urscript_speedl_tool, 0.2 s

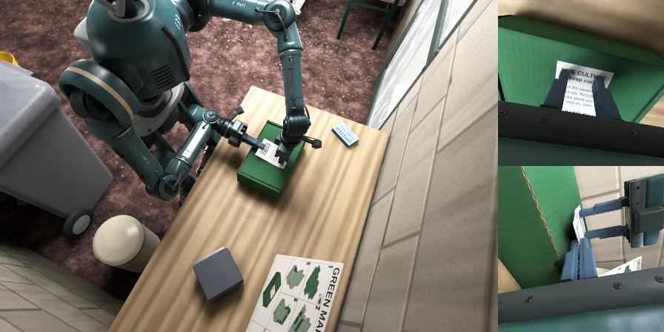R 44 890 516, 88 17 -44, 15 -98 -9, 0. L 125 891 476, -6 100 3, -46 0 -89, 34. Base. Camera 1783, 0 90 44, 100 0 0

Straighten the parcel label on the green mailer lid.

speedl(in_tool([-0.003, 0.028, -0.009, 0.01, 0.02, 0.01]), a=5) # right
rq_move(199) # right
speedl(in_tool([0.000, 0.000, 0.000, 0.00, 0.00, 0.00]), a=5) # left
rq_move(175) # left
set_base([0.000, 0.000, 0.00])
